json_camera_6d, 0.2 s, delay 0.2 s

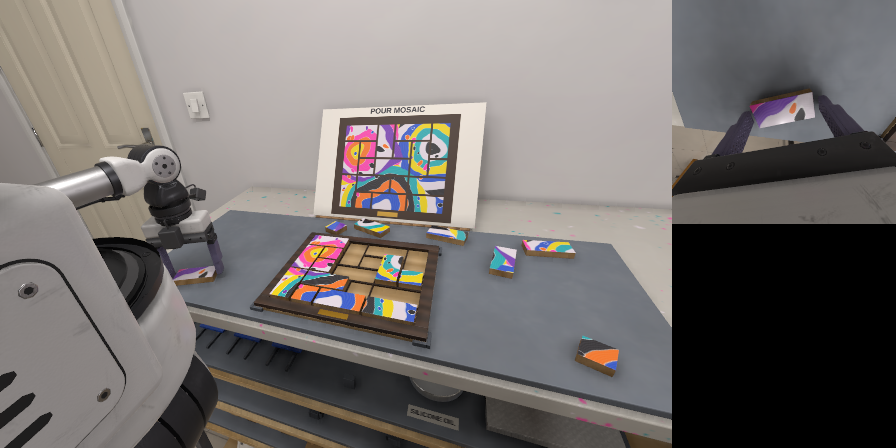R -291 94 635, 10 88 46, 99 -11 0, 91. Base. Camera 389, -9 -88 -47
{"arm": {"position": [-0.291, 0.094, 0.635], "rotation": [-0.050, -0.456, 0.888, 0.994, -0.111, -0.002], "gripper": 0.091}, "base": [0.000, 0.000, 0.000]}

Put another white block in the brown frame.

{"arm": {"position": [-0.292, 0.094, 0.635], "rotation": [-0.049, -0.456, 0.888, 0.994, -0.112, -0.003], "gripper": 0.075}, "base": [0.000, 0.000, 0.000]}
